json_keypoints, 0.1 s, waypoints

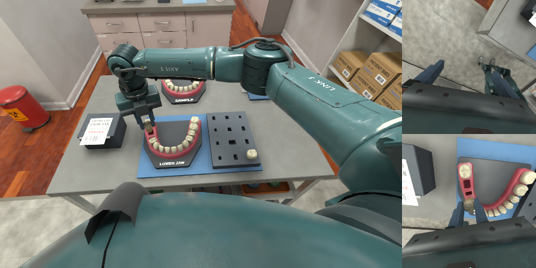R 515 6 978, 0 0 -100, 5 -100 0, 23. L 366 443 1153, 0 0 -100, 0 -100 0, 110. Base. Head -20 52. Camera 100 -25 1407, 58 -21 -79, -34 -94 0
{"right": {"points": [515.7, 6.3, 1098.0, 514.3, 28.0, 978.1, 516.3, -15.4, 978.0]}, "left": {"points": [365.6, 443.1, 1273.0, 365.7, 378.2, 1153.0, 365.6, 508.2, 1153.1]}, "base": [0.0, 0.0, 0.000], "head": [-0.344, 0.903]}

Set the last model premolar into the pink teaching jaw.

{"right": {"points": [516.3, 7.1, 1097.9, 515.5, 17.5, 978.0, 516.4, -2.9, 977.9]}, "left": {"points": [365.5, 442.9, 1273.2, 365.7, 377.9, 1153.1, 365.5, 507.9, 1153.2]}, "base": [-0.3, -0.6, -0.001], "head": [-0.332, 0.901]}
